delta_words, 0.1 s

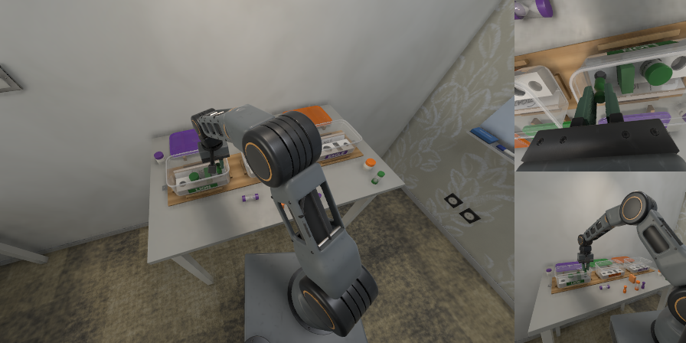R -149 548 460, 0 100 0, -95 0 -30, 17. Base. Head -2 52. Camera 642, 0 79 61, 100 0 0

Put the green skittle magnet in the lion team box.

R down 4 close 4 E499500
